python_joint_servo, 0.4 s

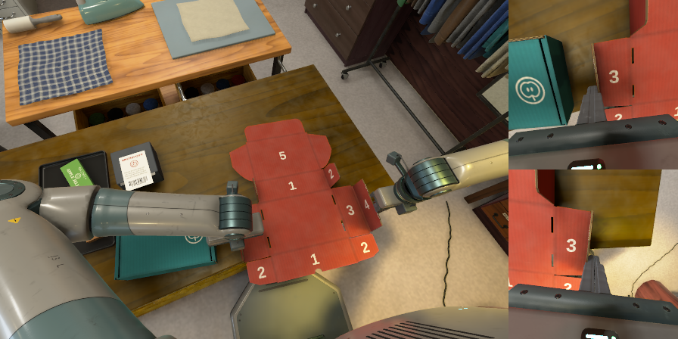R joints 60 51 -104 136 -132 80 -88, 340 -227 42, 0 -1 -100, -1 -100 1, 0. L joints 68 45 -115 135 49 -75 100, 339 200 42, 0 0 -100, 1 -100 0, 0. Torso joints 866. Base. Camera 214 212 781, 40 -14 -91, -21 -98 5
right.servo_j([1.040, 0.888, -1.820, 2.367, -2.295, 1.392, -1.533])
right.gripper.move(0.000)
left.servo_j([1.187, 0.781, -2.003, 2.359, 0.859, -1.316, 1.744])
left.gripper.move(0.000)
torso.move(0.866)
base.move(0.000, 0.000, 0.000)

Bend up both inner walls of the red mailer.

right.servo_j([1.034, 0.883, -1.820, 2.358, -2.307, 1.385, -1.534])
right.gripper.move(0.005)
left.servo_j([1.182, 0.778, -2.002, 2.352, 0.845, -1.312, 1.744])
